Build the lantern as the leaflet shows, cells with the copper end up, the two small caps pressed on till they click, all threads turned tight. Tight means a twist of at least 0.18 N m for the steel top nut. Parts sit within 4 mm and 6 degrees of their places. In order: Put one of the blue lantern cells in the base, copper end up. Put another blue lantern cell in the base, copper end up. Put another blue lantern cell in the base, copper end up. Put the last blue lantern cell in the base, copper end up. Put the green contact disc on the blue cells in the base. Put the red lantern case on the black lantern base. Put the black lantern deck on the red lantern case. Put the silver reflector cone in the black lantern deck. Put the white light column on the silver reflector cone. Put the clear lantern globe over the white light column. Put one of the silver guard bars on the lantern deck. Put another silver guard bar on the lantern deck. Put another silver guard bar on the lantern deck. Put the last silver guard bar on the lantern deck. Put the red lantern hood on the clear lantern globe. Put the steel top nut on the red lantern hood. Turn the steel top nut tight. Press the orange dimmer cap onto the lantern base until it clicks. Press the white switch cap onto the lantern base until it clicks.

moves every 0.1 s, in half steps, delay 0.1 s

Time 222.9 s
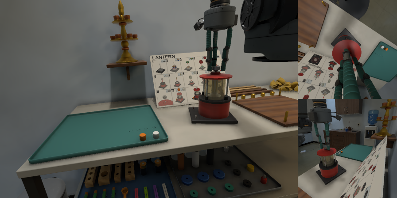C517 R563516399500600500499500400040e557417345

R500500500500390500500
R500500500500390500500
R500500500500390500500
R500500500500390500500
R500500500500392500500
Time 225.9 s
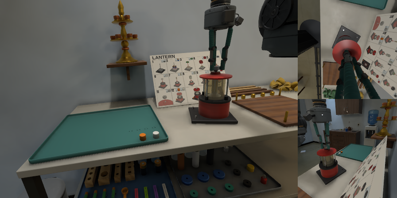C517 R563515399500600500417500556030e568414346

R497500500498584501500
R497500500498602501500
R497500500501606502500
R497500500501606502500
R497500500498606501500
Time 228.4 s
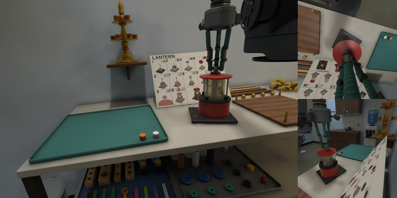C517 R563516399500600500438500422030e556418344

R497500500500604500500
R497500500500598500500
R497500500500562500500
hold
hold
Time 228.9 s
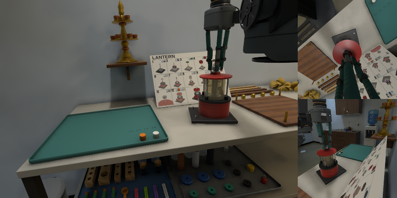C517 R563516399500600500403500477030e555419344

R497500500501500502500
hold
hold
R497500500498542501500
R497500500498580501500
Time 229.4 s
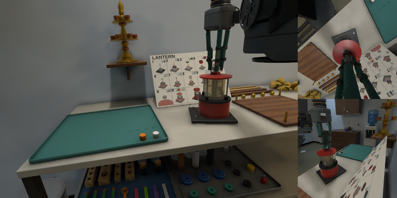C517 R563516399500600500401500490030e555419344

R497500500500560500500
R497500500500522500500
hold
hold
R497500500501498502510
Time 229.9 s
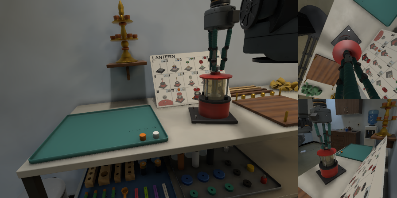C517 R563516399500600500401500517030e555419344

hold
hold
hold
R501500502500492500500
R501500502500454500500
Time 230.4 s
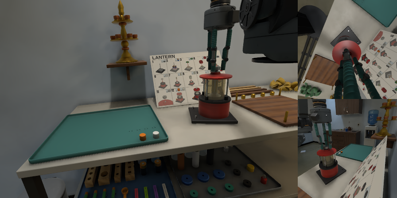C517 R563516399500600500401500510040e555419344

R500500500500414500500
R500500500500394500500
R500498500500390500500
R501500502502390499500
R500500500502390499500
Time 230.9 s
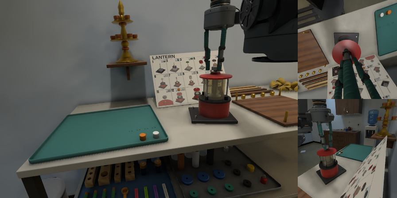C517 R563516399500600500429500429040e556418344

R500500500500392500500
R500500500500392500500
R500500500500390500500
R500500500500390500500
R500500500500390500500
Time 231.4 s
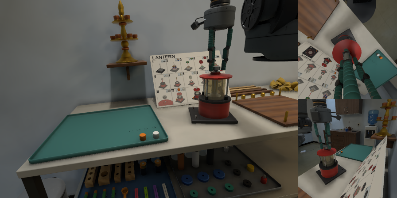C517 R563516399500600500524500403040e557417345

R500500500500390500500
R502500499500392500500
R502500499500392500500
R500500500500390500500
R500500500500390500500
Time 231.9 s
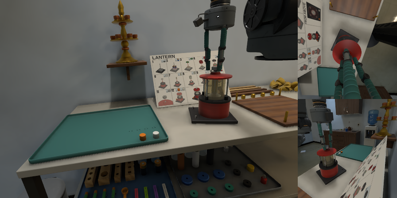C517 R563516399500600500596500471040e559416345

R500500500500392500500e503500500
R500500500500392500500
R500500500500390500500
R501500502500390500500
R501502502500390500500
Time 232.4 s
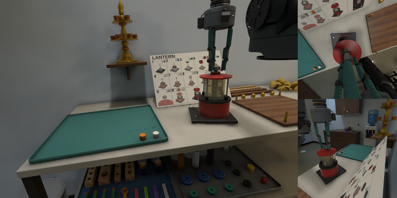C517 R563515399500600500575500567040e561415345

R499502498500390500500
R499500498500392500500
R502498499500392500500
R503500500500390500500
R501500502500390500500
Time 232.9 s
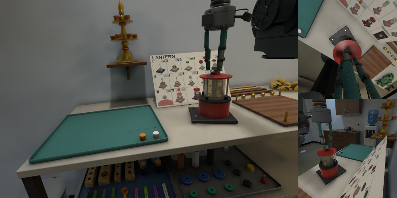C517 R563516399500600500481500598040e565414346

R500500500500390500500
R499500498500398500500
R500500500500438500500
R500500500500478500500
hold
